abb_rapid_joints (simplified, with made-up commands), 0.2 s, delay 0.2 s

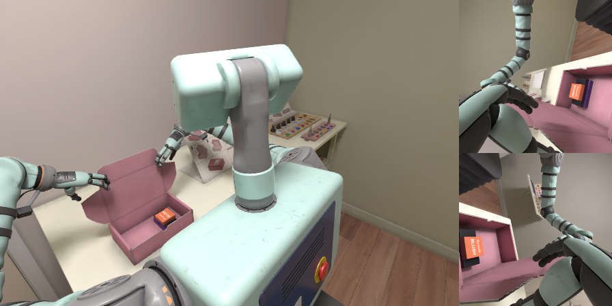R joints 64 46 -23 84 140 -101 -50, 548 -127 211, 28 38 -88, -45 86 23, 67, tips 13 -1 105, 18 79 106, 3 80 105. L joints 59 44 -16 91 134 -102 -41, 537 127 218, 31 -36 -88, 38 90 -23, 67, tips 12 1 104, 18 -79 106, 4 -79 105. Torso joints 220. Base. Camera -116 245 632, 60 -65 -47, -73 -68 0
T_ROB_R: MoveAbsJ [63.6,46.2,-23.5,84.0,140.3,-100.8,-49.6], v10, fine, tool0;
T_ROB_R: g_MoveTo 67.4;
T_ROB_R: Set_thumb [12.9,-0.8,104.7];
T_ROB_R: Set_index [17.7,78.9,105.6];
T_ROB_R: Set_middle [3.5,79.6,105.3];
T_ROB_L: MoveAbsJ [59.4,43.8,-16.4,90.9,133.9,-102.0,-40.5], v10, fine, tool0;
T_ROB_L: g_MoveTo 67.4;
T_ROB_L: Set_thumb [12.4,0.7,104.4];
T_ROB_L: Set_index [18.2,-79.2,105.7];
T_ROB_L: Set_middle [3.8,-79.4,104.9];
Set_torso [219.8];
Set_base [0.0,0.0,0.0];

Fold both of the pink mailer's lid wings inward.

T_ROB_R: MoveAbsJ [55.3,48.1,-21.8,99.4,119.4,-83.3,-37.6], v400, fine, tool0;
T_ROB_R: g_MoveTo 67.8;
T_ROB_R: Set_index [17.7,79.1,105.5];
T_ROB_R: Set_middle [3.5,79.8,105.3];
T_ROB_L: MoveAbsJ [54.9,40.7,-15.9,96.6,120.0,-93.8,-36.5], v150, fine, tool0;
T_ROB_L: g_MoveTo 67.6;
T_ROB_L: Set_thumb [12.5,-0.2,104.4];
T_ROB_L: Set_index [18.1,-78.6,105.6];
T_ROB_L: Set_middle [3.8,-78.8,104.9];
Set_torso [218.2];
